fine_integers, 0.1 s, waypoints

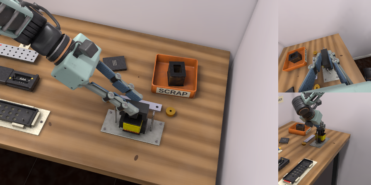R 534 -119 109, 14 -77 -62, -98 -19 1, 26. Camera 117 -292 727, 57 21 -79, 41 -91 6
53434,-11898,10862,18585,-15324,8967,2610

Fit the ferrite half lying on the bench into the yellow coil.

53437,-11897,10262,18671,-15398,8837,951
